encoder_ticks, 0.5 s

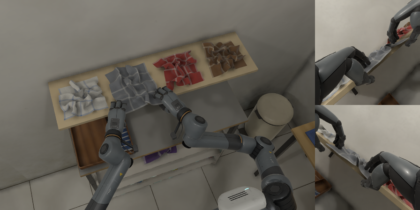R joints 48 33 -46 116 -2 -66 59, 627 29 332, 64 21 -74, 70 23 67, 33, tips 17 23 124, 26 72 124, 6 72 125, -15 70 121. L joints 22 70 -19 126 29 -35 49, 627 194 330, 62 -26 -74, -69 28 -67, 37, tips 17 -19 124, 26 -73 125, 6 -71 125, -15 -71 121. Torso joints 574. Base. Camera 18 291 1501, 44 -19 -88, -34 -94 3
2594,2418,1527,3370,2027,1301,2716,33,17,23,124,26,72,124,6,72,125,-15,70,121,2301,2840,1828,3482,2374,1651,2600,37,17,-19,124,26,-73,125,6,-71,125,-15,-71,121,574,0,0,2048

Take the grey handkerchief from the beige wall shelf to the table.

2572,2415,1523,3363,1970,1341,2738,28,17,26,123,26,70,124,6,70,125,-15,69,121,2276,2795,1838,3473,2315,1677,2606,22,17,-27,123,25,-66,125,6,-68,125,-15,-68,121,574,0,0,2048
